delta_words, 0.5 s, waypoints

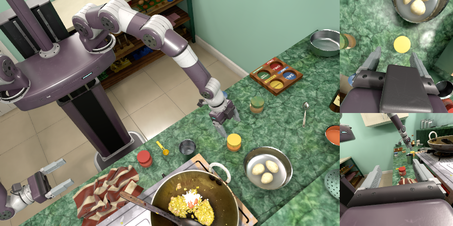R -517 813 380, 85 1 53, 53 0 -85, 86. L 99 935 590, 33 93 -18, -67 9 -74, 82. Base. Camera 1050, -13 80 59, 99 16 0

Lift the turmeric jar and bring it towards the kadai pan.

R right 0 tipaway 0 L right 14 down 13 near 30 tipnear 7 ccw 11 B500500500
